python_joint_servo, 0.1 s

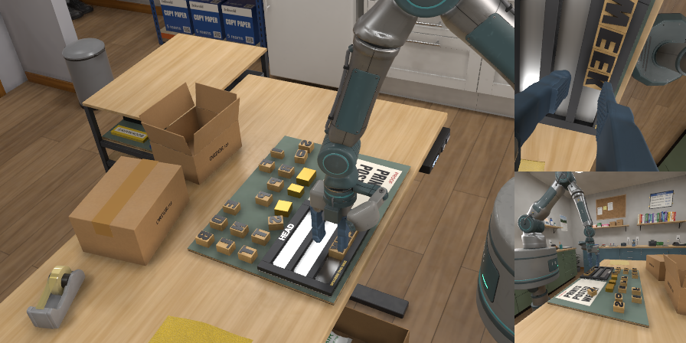R joints 4 41 124 0 15 -77, 466 -30 62, 1 0 -100, -95 30 0, 40. Torso joints 253. Base. Camera 362 856 982, 23 -75 -62, -97 -21 -10
arm.servo_j([0.069, 0.710, 2.158, 0.008, 0.266, -1.343])
arm.gripper.move(0.040)
torso.move(0.253)
base.move(0.000, 0.000, 0.000)

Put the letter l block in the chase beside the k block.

arm.servo_j([0.058, 0.746, 2.025, 0.005, 0.366, -1.329])
